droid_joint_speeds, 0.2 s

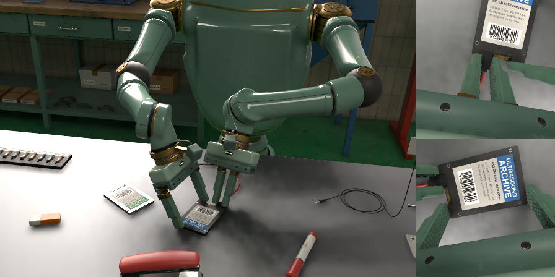R joints 79 6 -56 50 -139 92 -69, 667 -22 16, 11 41 -91, 97 -26 0, 99. L joints 88 19 -89 88 -151 82 35, 618 35 16, 45 -13 -88, -26 -96 0, 13. Torso joints 229. Camera 1429 174 595, -87 -18 -46, -22 98 2

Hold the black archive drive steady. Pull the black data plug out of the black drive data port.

[0.00, 0.00, 0.00, 0.00, 0.00, 0.00, 0.00, 0.19, 0.01, 0.03, -0.01, 0.08, -0.02, 0.03, 0.03, 1.00, 0.000]
